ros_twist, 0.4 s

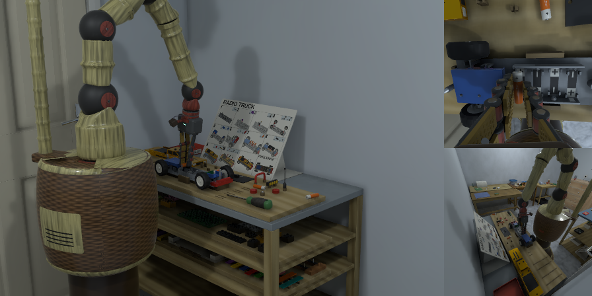R 426 -86 87, 4 14 -99, -31 -94 -15, 13. Camera -1469 -1260 697, 85 46 -25, 47 -88 -1

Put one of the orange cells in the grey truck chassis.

twist: {linear: {x: -0.006, y: 0.002, z: -0.031}, angular: {x: -0.01, y: 0.00, z: 0.00}}
gripper: {position: 0.000}
